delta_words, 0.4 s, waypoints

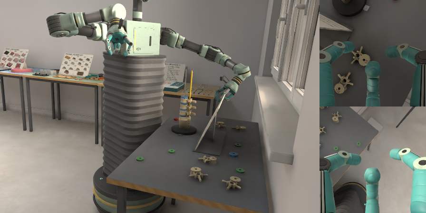R -182 89 1201, 13 81 -57, -98 20 6, 47, tips 0 -31 137, 37 22 147, 18 -11 95. L 403 372 1646, -58 79 -19, -56 -22 80, 50, tips 0 34 139, 39 -23 147, 18 11 95. Base. Camera 523, 1 25 97, 100 -5 0

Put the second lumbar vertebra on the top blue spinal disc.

R right 0 open 1t500500501i500499499m500500500 L right 15 down 59 near 20 tipnear 1 ccw 31 tipleft 2 close 1t500500500i501500500m500500500 B500500500
